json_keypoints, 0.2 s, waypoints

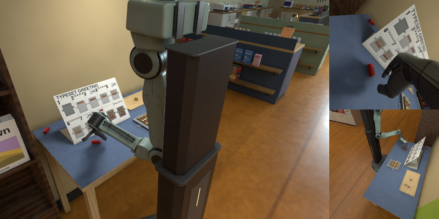R 476 -4 66, 2 -39 -92, 99 -14 8, 13, tips 20 32 148, 21 77 150, 8 52 89, -14 49 79. Base. Camera -408 494 835, 55 -65 -51, -75 -67 4
{"arm": {"points": [473.4, 42.7, 176.0, 459.8, -2.0, 64.3, 492.2, -6.6, 67.0], "thumb": [19.8, 32.5, 148.3], "index": [20.7, 76.8, 150.0], "middle": [8.4, 52.0, 89.2], "ring": [-13.6, 48.7, 79.1]}, "base": [0.0, 0.0, 0.000]}

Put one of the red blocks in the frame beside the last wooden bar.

{"arm": {"points": [473.0, 164.8, 170.1, 489.4, 108.7, 64.1, 518.7, 120.3, 67.2], "thumb": [19.8, 34.9, 148.4], "index": [20.7, 77.2, 150.1], "middle": [7.4, 52.0, 90.1], "ring": [-13.6, 47.9, 79.5]}, "base": [0.1, 0.0, 0.001]}
